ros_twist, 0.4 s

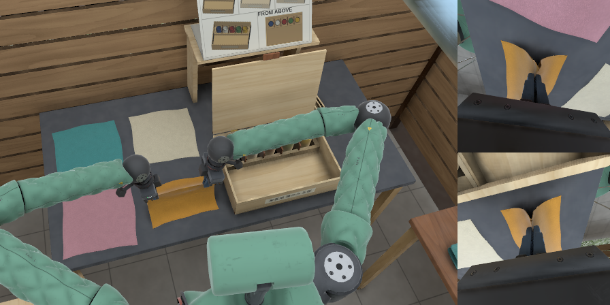R 576 -72 80, 1 21 -98, -100 4 0, 2. L 584 117 79, -1 -21 -98, 100 -4 0, 3. Base. Camera -148 207 1450, 50 -24 -83, -34 -94 7

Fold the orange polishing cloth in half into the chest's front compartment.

right_twist: {linear: {x: 0.002, y: 0.000, z: 0.130}, angular: {x: 0.00, y: 0.00, z: 0.00}}
right_gripper: {position: 0.000}
left_twist: {linear: {x: 0.001, y: 0.000, z: 0.128}, angular: {x: 0.00, y: 0.00, z: 0.00}}
left_gripper: {position: 0.006}
cmd_vel: {linear: {x: 0.000, y: 0.000}, angular: {z: 0.000}}
